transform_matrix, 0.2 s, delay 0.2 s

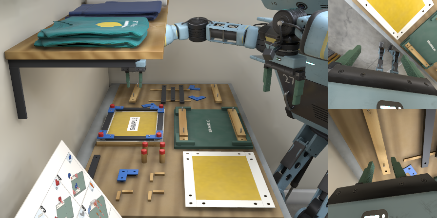R 533 -623 82, 1 0 -100, -85 52 -1, 46. L 396 174 276, 0 0 -100, 0 -100 0, 110. Base. Camera 1154 918 655, -41 -82 -39, -89 45 -1
right matrix: -0.520 -0.854 0.006 0.533 -0.854 0.520 -0.003 -0.623 -0.001 -0.006 -1.000 0.082; gripper: 0.046
left matrix: 1.000 0.002 0.000 0.396 0.002 -1.000 -0.001 0.174 0.000 0.001 -1.000 0.276; gripper: 0.110
base: 0.000 0.000 0.000

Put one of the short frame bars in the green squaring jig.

right matrix: -0.510 -0.860 0.006 0.535 -0.860 0.510 -0.003 -0.623 0.000 -0.007 -1.000 0.057
